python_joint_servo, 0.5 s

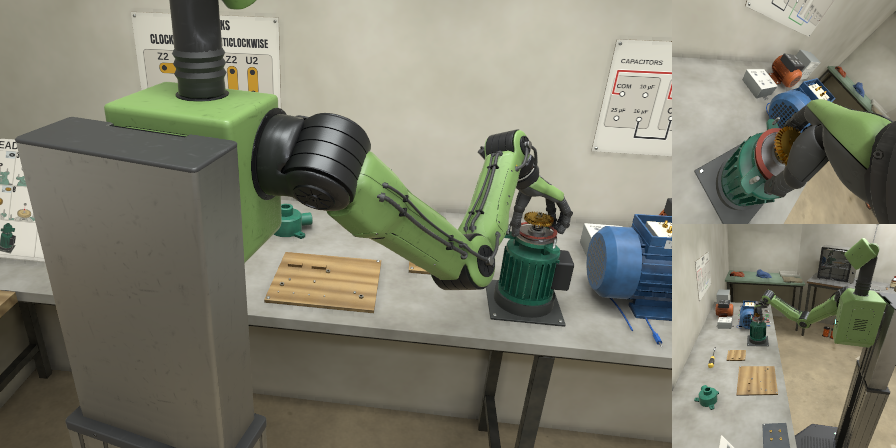R joints 35 30 84 -93 40, 597 -450 185, 0 -3 -100, 62 -79 2, 82, tips 15 0 124, 21 99 126, 4 97 125, -12 93 122. Torso joints 768. Base. Camera -612 -433 767, 84 30 -46, 35 -94 2
arm.servo_j([0.615, 0.528, 1.465, -1.617, 0.691])
arm.gripper.move(0.082)
arm.move_thumb(0.015, 0.000, 0.124)
arm.move_index(0.021, 0.099, 0.126)
arm.move_middle(0.004, 0.097, 0.125)
arm.move_ring(-0.012, 0.093, 0.122)
torso.move(0.768)
base.move(0.000, 0.000, 0.000)

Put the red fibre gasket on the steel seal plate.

arm.servo_j([0.607, 0.526, 1.456, -1.600, 0.695])
arm.gripper.move(0.068)
arm.move_thumb(0.015, 0.006, 0.125)
arm.move_index(0.021, 0.098, 0.127)
arm.move_middle(0.004, 0.090, 0.125)
